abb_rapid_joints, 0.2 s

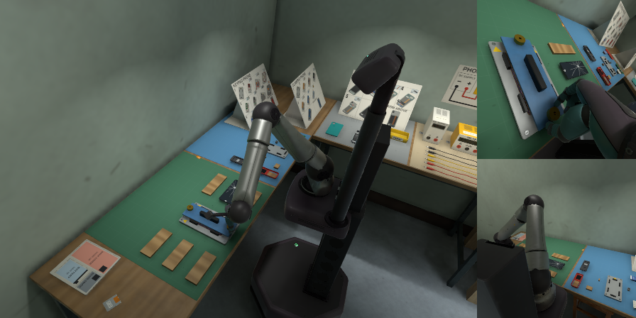R joints -29 46 49 102 123 -87 -20, 320 310 48, -1 0 -100, 52 -86 0, 20, tips 15 22 124, 15 71 126, 6 44 70, -10 41 61, -22 41 55. Torso joints 610. Base. Camera 15 1042 1012, 29 -73 -62, -91 -40 5
MoveAbsJ [-28.7,45.5,48.7,101.9,123.1,-87.0,-19.8], vmax, fine, tool0;
g_MoveTo 19.9;
Set_thumb [14.6,22.5,124.3];
Set_index [14.9,71.1,125.6];
Set_middle [6.3,43.6,70.0];
Set_ring [-10.3,41.0,61.2];
Set_little [-22.2,40.5,55.3];
Set_torso [610.2];
Set_base [0.0,0.0,0.0];

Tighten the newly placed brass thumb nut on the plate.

MoveAbsJ [-23.9,39.7,52.9,115.3,106.1,-74.3,-37.4], vmax, fine, tool0;
g_MoveTo 20.2;
Set_thumb [14.7,22.0,124.4];
Set_index [14.8,70.9,125.5];
Set_middle [5.8,43.8,72.5];
Set_ring [-10.3,40.8,62.8];
Set_little [-21.2,39.2,58.0];
Set_base [-0.1,0.1,0.0];
